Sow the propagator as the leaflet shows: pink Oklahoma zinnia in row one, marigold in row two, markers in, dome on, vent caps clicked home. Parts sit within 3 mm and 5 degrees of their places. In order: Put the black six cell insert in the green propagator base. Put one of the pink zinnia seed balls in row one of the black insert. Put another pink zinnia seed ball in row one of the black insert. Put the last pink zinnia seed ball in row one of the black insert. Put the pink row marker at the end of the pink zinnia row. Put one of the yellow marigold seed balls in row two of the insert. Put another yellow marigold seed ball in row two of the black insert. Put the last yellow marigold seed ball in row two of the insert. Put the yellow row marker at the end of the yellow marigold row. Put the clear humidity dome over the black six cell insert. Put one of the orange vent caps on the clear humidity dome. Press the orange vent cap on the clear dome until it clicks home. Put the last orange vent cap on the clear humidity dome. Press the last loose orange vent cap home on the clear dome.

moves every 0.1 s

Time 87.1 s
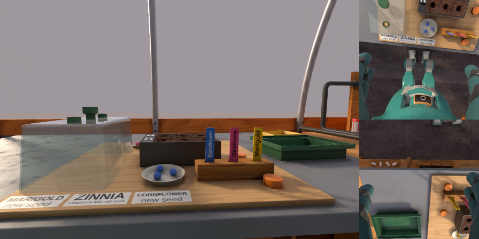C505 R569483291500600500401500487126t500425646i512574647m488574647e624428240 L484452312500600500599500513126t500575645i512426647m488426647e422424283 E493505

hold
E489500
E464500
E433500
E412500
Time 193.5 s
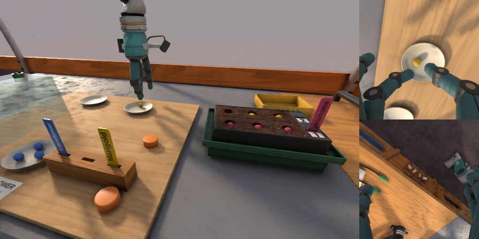C528 R628496202500600500411500454126t500425646i512574647m488574647e608463134 L472536358500600499501499400041t500516646i512431647m488486647e415463314 E518529

L498502503500482500500
L498504503500482500500
L499504502500482500500
L500505501500483500500
L500508500500489500500
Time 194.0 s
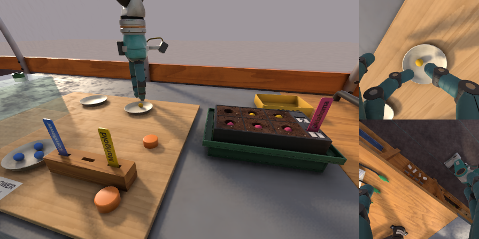C528 R628496202500600500411500454126t500425646i512574647m488574647e608463134 L472538360500600499534499406041t500516646i512431647m488486647e415464314 E518529

L500510499
L500507499
hold
hold
L501502500501500500500
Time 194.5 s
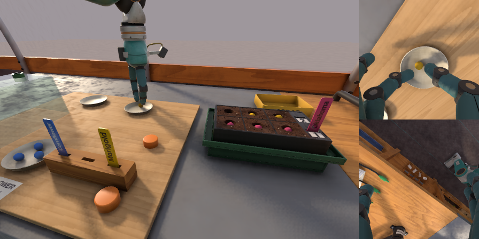C528 R628496202500600500411500454126t500425646i512574647m488574647e608463134 L472541360500600500538499407041t500516646i512431647m488486647e415466314 E518529

L501505500
L501508500501500501500
L500509500
L500506500
hold
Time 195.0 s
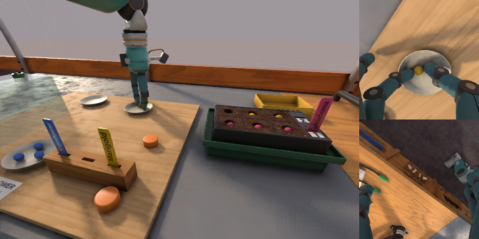C528 R628496202500600500411500454126t500425646i512574647m488574647e608463134 L472544360500600501538501407041t500516646i512431647m488486647e416467314 E518529

L500500500
hold
Lt500497500m500503500
hold
Lt500497500m500503500
Lt500497500m500504499
Lt500497500m500504499
Lm500505498
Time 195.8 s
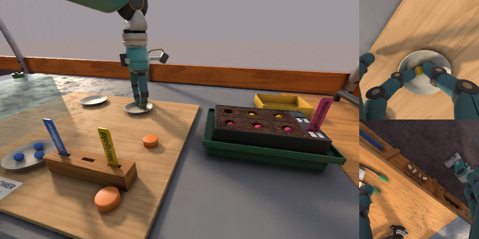C528 R628496202500600500411500454126t500425646i512574647m488574647e608463134 L472544360500600501538501407036t500513646i512431647m488488647e416467314 E518529

Lt500496500
hold
Lt500495499m500504499
Lt500495498
Lt500495497
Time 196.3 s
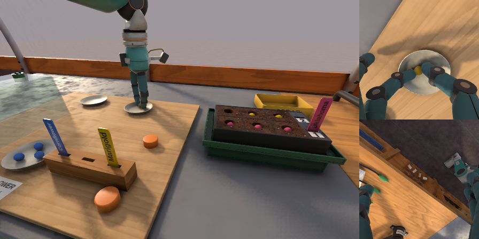C528 R628496202500600500411500454126t500425646i512574647m488574647e608463134 L472544360500600501538501407034t500511646i512431647m488488647e416467314 E518529

hold
hold
L503491499500498500500
L507483496500495500500
L516481491500492500500
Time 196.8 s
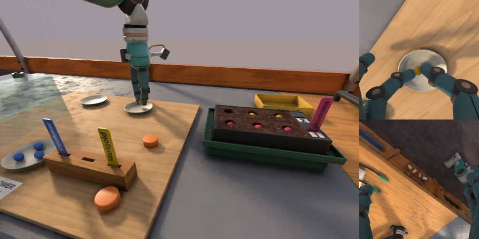C528 R628496202500600500411500454126t500425646i512574647m488574647e608463134 L474540359500600501541501409034t500510645i512431647m488488647e416465314 E518529

L525485486500488500500
L534486480500485500500e517491504
L539486477500483500500e521491505
L540488476499483500500e523493505
L541490474499482500500
